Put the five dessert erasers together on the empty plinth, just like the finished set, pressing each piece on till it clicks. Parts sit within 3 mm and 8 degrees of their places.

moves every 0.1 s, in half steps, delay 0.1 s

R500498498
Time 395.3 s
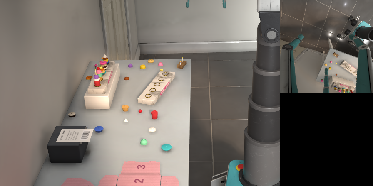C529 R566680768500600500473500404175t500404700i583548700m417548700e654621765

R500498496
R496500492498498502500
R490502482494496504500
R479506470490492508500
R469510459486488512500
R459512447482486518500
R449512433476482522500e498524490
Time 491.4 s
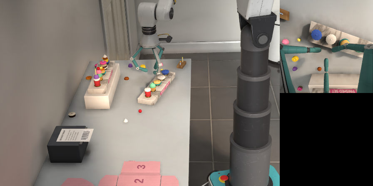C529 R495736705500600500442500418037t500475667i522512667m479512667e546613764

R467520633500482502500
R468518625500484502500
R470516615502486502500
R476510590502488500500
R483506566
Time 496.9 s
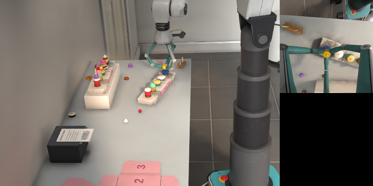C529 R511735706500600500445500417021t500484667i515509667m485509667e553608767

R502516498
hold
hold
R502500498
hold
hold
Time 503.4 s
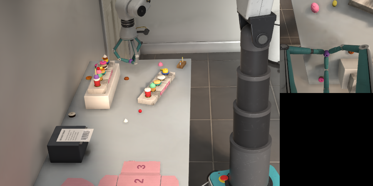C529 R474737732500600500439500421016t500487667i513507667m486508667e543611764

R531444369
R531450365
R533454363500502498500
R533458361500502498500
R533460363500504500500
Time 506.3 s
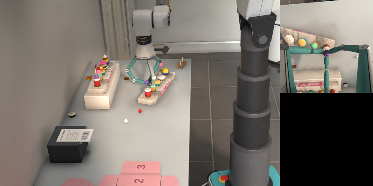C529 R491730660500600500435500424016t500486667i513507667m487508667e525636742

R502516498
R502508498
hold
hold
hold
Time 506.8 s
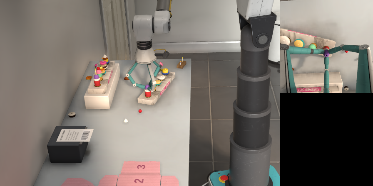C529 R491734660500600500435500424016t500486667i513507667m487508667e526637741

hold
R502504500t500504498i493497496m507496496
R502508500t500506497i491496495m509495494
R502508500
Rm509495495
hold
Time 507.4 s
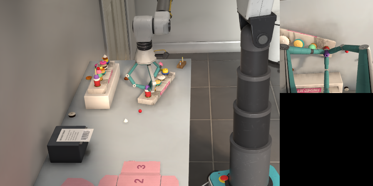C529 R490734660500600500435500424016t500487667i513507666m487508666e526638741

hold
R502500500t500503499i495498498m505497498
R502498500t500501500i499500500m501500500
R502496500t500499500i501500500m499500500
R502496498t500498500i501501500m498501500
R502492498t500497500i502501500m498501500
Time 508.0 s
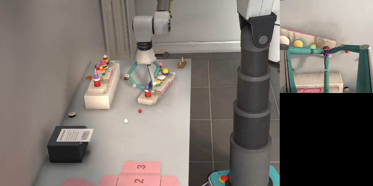C529 R491734661500600500435500424018t500486667i513507667m486509666e526637741

R502486498t500497500i503501500m498502500
R502474500t500496500i503502500m498501500
R504464506
R511458536t500495501i504503501m496501501e513458538
R517458572
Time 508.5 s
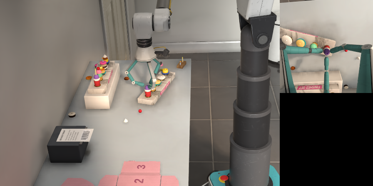C529 R491730662500600500435500424028t500479667i518510667m483510667e526635743

R524468608500498500500
R529480631t500499500
R531494641500496500500
R531504645
R533510645500496500500
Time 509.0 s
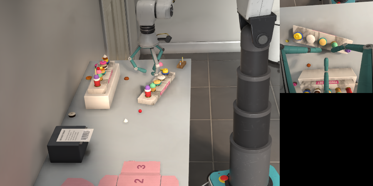C529 R495726683500600500436500423033t500477668i520512668m480511667e536623756

R533516647502496500500
R533520647
R533524645502496500500
R531526645500496500500
R531530643500496500500
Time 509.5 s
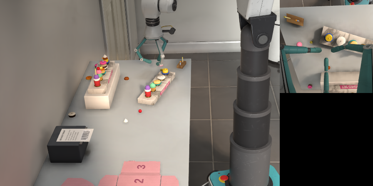C529 R501730713500600500438500422033t500477668i520512668m480511667e551606767

R529534635
R528538621500498500500
R522538594
R515534566500498502500
R509522534
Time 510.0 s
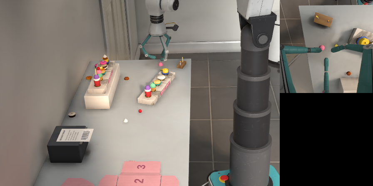C529 R507739738500600499439500421033t500477668i520512668m480511667e558597770

hold
hold
R502498500502500500500
hold
R502498498
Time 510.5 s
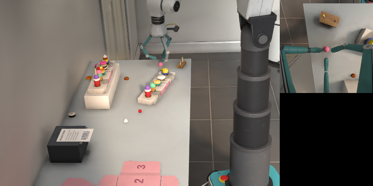C529 R507740741500600500439500420033t500477668i520512668m480511667e559597770

hold
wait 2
R504516498
R504532498
R504540498
R502536498t500503500i498499500m502499500
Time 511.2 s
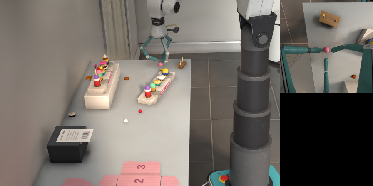C529 R507743740500600500439500420033t500477668i520512668m480511667e557600770

R502524498t500505500i496497500m504498500
R502516498t500505500i496497500m504498500
R502508498t500505500i496497500m504498500
R502502498500500500500t500505500i496498500m504498500
R502500498t500505500i496498500m504498500
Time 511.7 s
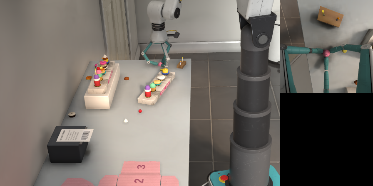C529 R507748740500600500439500420022t500483668i516508667m484509667e556603769

R502498498t500500499i499500500m499500500
Rt500502498i497499498m503498498
Rt500503497i496498497m504497497
R502490496t500502499i498498498m503498498
R502476494i498499499
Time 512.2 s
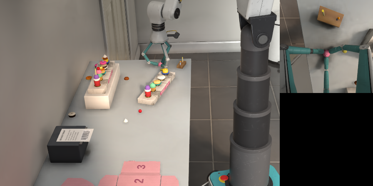C529 R507748740500600500439500420018t500485667i513508667m486508667e556603769

R497460474
R493444442500498500500
R488436408500496500500
R484432382
R479434366500496500500
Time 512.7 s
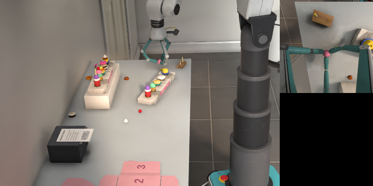C529 R506741734500600500440500420018t500485667i513507667m486508667e557600769

R479434360500496500500
R479438358500496500500e456538481
R479440356500496500500i497499499m504498499
R477442354500496500500
R477446352500496500500
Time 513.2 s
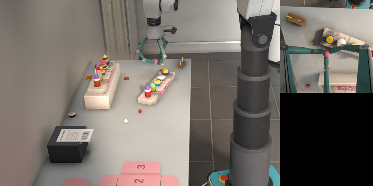C529 R502729707500600500442500418018t500485667i514507667m486508667e550607767

R479452356500496500500m504498498
R481460362500496500500
R484472380
R486488408500498500500i496498498
R493498440
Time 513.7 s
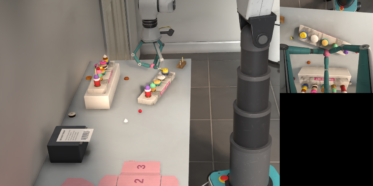C529 R497720679500600500444500417018t500485667i514508667m486508667e536621757

R497502468
hold
hold
hold
hold
hold
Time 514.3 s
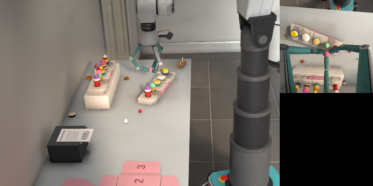C529 R495720672500600500445500417018t500485667i514507667m486508667e532625753

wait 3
R504516500
R504534500
R504556500
R502566498
R502558498
R502544498
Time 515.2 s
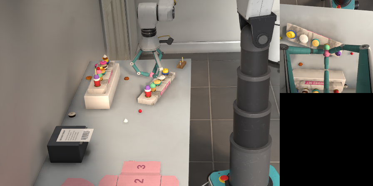C529 R496727672500600500445500417018t500485667i514507667m486508667e532628751

R502528498
R502518498t500502500m504498497
hold
hold
hold
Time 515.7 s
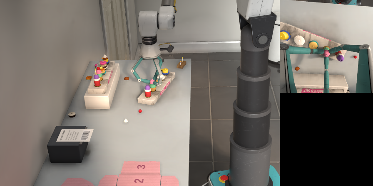C529 R496734672500600500445500417018t500485668i514507667m486508667e532631750

hold
R502504498t500504498i493497497m506496496
R502508500t500506497i491496495m508495495
R502508500
hold
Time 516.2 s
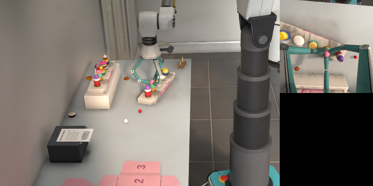C529 R496735672500600500445500417017t500486667i513507666m486508666e532632750

hold
R502500498t500504498i493497497m507496496
R502498498t500501499i498499499m502498499
Rt500499500i500500501m499500500
R504496498t500499500i501501500m499501500
R504492498t500498500i502501500m498501500
R502488498t500497500i503501500m498501500
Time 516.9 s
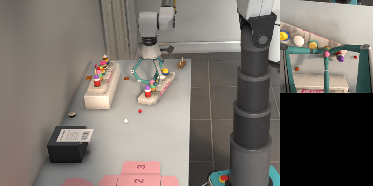C529 R496735672500600500445500417020t500484666i514508667m485509666e532632750

R500478496t500496500i503502500m497502500
R496468488500502500500t500499500i500501500m501500500
R487458466500506500500t500501501m501499501e476494488
R477454440500508500500t500501501i499500501
R464462409500510500500
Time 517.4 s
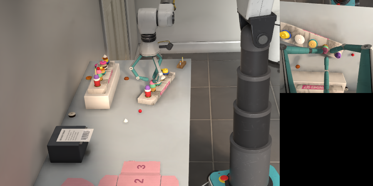C529 R494729668500600500443500418023t500482667i516509667m484509667e529631748

R456480387500512500500
R450504377502512500500
R450528379502514500500
R458550395500512500500
R468566417500512500500
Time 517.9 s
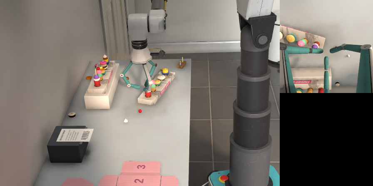C529 R485729648500600500437501422023t500482667i516509668m484509667e519639734

R481566446
R491556470500506502500
R496534488
R500516496
hold
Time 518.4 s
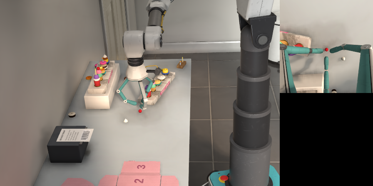C529 R481740639500600500433501426023t500482667i516509668m484509667e516648721

hold
hold
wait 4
R502514498
R504530498
R504538498e504508494
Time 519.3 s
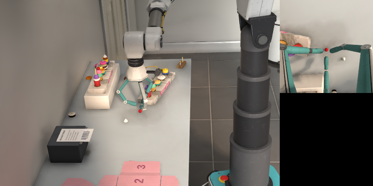C529 R481742639500600500433500426023t500482667i516509668m484509667e516649721

R504534498t500503500i497498500m502499500
R502524498t500505500i495497500m504498500
R502516498t500505500m504498500
R500510500t500505500i495497500m504498500
Rt500505500i495497500m504498500
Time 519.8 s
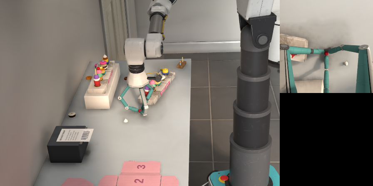C529 R482747639500600500433500426014t500487667i512507668m488507667e517650719

Rt500505500i495497500m504497500
Rt500501499i498499498m502499499
Rt500502498i497499497m502499498
hold
R502490498
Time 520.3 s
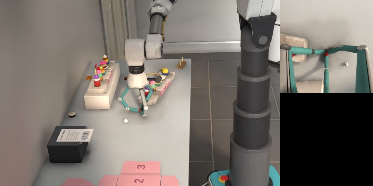C529 R482748639500600500433500426009t500490667i509506667m490506667e517650719

R504476500t500501499i498498499
R508456512500498500500
R517434534500496500500
R527414557500492500500
R536402579500488500500
